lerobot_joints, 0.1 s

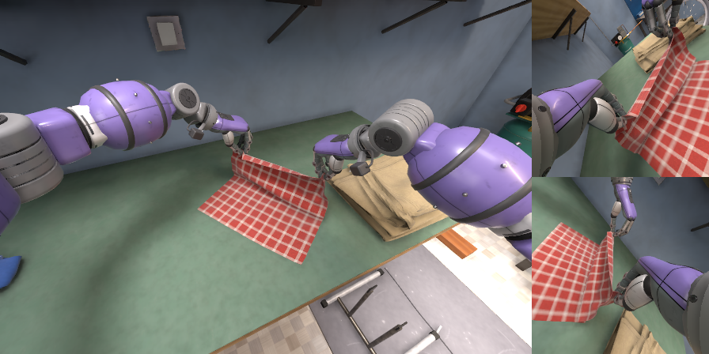R joints 89 36 -56 100 56 -68 4, 592 -81 144, 17 -7 -98, 69 72 7, 0, tips 15 42 123, 21 55 126, 4 56 125, -13 50 122. L joints 112 37 -91 62 114 -42 -43, 688 159 129, 17 -7 -98, -58 80 -16, 0, tips 16 -44 123, 21 -58 126, 4 -59 126, -13 -52 121. Torso joints 407. Base. Head 8 42. Camera 177 12 494, 74 10 -67, 14 -99 0
{"right_j1.pos": 88.7, "right_j2.pos": 36.3, "right_j3.pos": -55.9, "right_j4.pos": 99.6, "right_j5.pos": 55.6, "right_j6.pos": -68.2, "right_j7.pos": 4.1, "right_grip.pos": 0, "right_thumb_x.pos": 14.8, "right_thumb_y.pos": 42.0, "right_thumb_z.pos": 123.4, "right_index_x.pos": 20.8, "right_index_y.pos": 55.5, "right_index_z.pos": 125.5, "right_middle_x.pos": 4.2, "right_middle_y.pos": 55.6, "right_middle_z.pos": 124.7, "right_ring_x.pos": -12.7, "right_ring_y.pos": 50.0, "right_ring_z.pos": 121.9, "left_j1.pos": 112.0, "left_j2.pos": 37.4, "left_j3.pos": -91.5, "left_j4.pos": 61.9, "left_j5.pos": 113.6, "left_j6.pos": -42.0, "left_j7.pos": -43.5, "left_grip.pos": 0, "left_thumb_x.pos": 16.2, "left_thumb_y.pos": -44.3, "left_thumb_z.pos": 122.6, "left_index_x.pos": 20.9, "left_index_y.pos": -58.3, "left_index_z.pos": 125.6, "left_middle_x.pos": 4.1, "left_middle_y.pos": -58.8, "left_middle_z.pos": 126.0, "left_ring_x.pos": -12.5, "left_ring_y.pos": -52.4, "left_ring_z.pos": 121.4, "t1.pos": 406.7, "forward.pos": 0.0, "left.pos": 0.0, "turn_left.pos": 0.0, "pan.pos": 7.9, "tilt.pos": 41.9}

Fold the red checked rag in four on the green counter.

{"right_j1.pos": 88.3, "right_j2.pos": 35.7, "right_j3.pos": -56.2, "right_j4.pos": 95.9, "right_j5.pos": 53.8, "right_j6.pos": -64.9, "right_j7.pos": 1.3, "right_grip.pos": 0, "right_thumb_x.pos": 16.5, "right_thumb_y.pos": 54.2, "right_thumb_z.pos": 117.7, "right_index_x.pos": 20.1, "right_index_y.pos": 45.3, "right_index_z.pos": 121.6, "right_middle_x.pos": 4.4, "right_middle_y.pos": 51.7, "right_middle_z.pos": 123.0, "right_ring_x.pos": -12.7, "right_ring_y.pos": 50.2, "right_ring_z.pos": 121.1, "left_j1.pos": 110.2, "left_j2.pos": 34.7, "left_j3.pos": -90.7, "left_j4.pos": 58.0, "left_j5.pos": 113.9, "left_j6.pos": -38.6, "left_j7.pos": -44.7, "left_grip.pos": 0, "left_thumb_x.pos": 17.0, "left_thumb_y.pos": -54.5, "left_thumb_z.pos": 118.5, "left_index_x.pos": 20.3, "left_index_y.pos": -48.6, "left_index_z.pos": 122.2, "left_middle_x.pos": 4.4, "left_middle_y.pos": -53.3, "left_middle_z.pos": 123.6, "left_ring_x.pos": -12.5, "left_ring_y.pos": -52.4, "left_ring_z.pos": 121.4, "t1.pos": 407.4, "forward.pos": 0.1, "left.pos": -0.1, "turn_left.pos": 0.0, "pan.pos": 7.9, "tilt.pos": 41.9}
